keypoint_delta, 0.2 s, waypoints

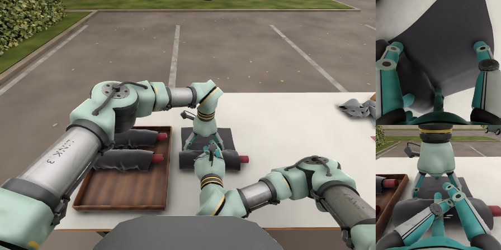R 66 487 380, 1 22 98, 86 49 -12, 33, tips 0 34 129, 13 13 155, -20 10 157. L 61 559 451, 0 100 0, 1 0 100, 142, tips 0 82 147, 71 -41 146, -72 -41 146. Base. Head 0 45. Camera 1397, 0 71 71, 100 0 0

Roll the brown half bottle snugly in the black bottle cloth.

R501503508494499501504503500t500500500i500500500m489508500 L500500504t500500500i500500500m500499500 B500500500 E500500
